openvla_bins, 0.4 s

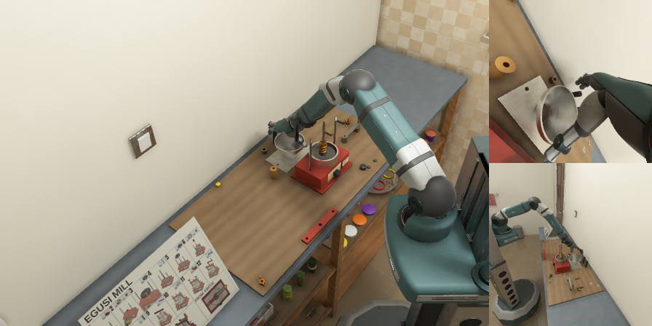R 169 -92 1861, 28 45 85, -81 -37 46, 96, tips 15 -30 112, 21 124 112, 4 124 114. Base. Camera 1378, -8 -70 -71

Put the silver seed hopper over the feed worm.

133 136 143 129 129 130 255 128 128 128 128 128 128 128 128 128 128 128 128
